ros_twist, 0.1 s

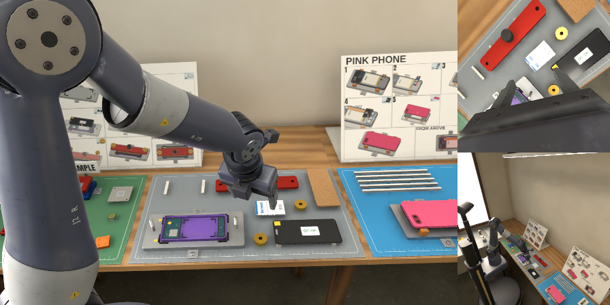R 305 -341 80, 26 -20 -94, -60 -80 0, 81. Base. Camera -196 -207 596, 79 -13 -60, -20 -98 -4

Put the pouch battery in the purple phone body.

twist: {linear: {x: 0.014, y: -0.090, z: -0.025}, angular: {x: -0.05, y: -0.10, z: 0.66}}
gripper: {position: 0.081}
cmd_vel: {linear: {x: 0.000, y: 0.000}, angular: {z: 0.00}}
